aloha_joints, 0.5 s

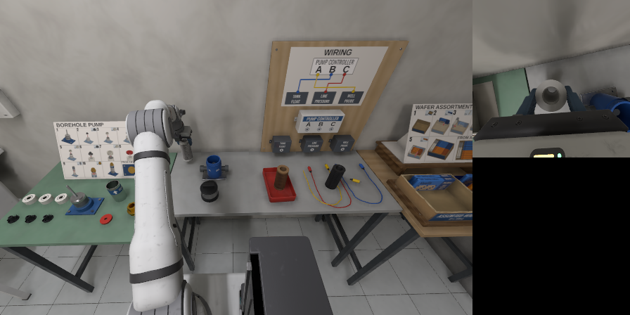R joints 79 52 65 -9 44 -157, 183 -749 147, -4 -34 -94, -99 12 0, 54. Torso joints 509. Base. Head -91 41. Camera -78 65 749, -2 -75 -66, -100 2 0
[1.378, 0.912, 1.140, -0.150, 0.760, -2.733, 0.49, 0.509, 0.000, 0.000, 0.000, -1.591, 0.720]

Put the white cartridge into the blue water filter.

[1.454, 0.715, 1.292, -0.153, 0.814, -2.708, 0.40, 0.509, 0.000, 0.000, -0.001, -1.591, 0.720]
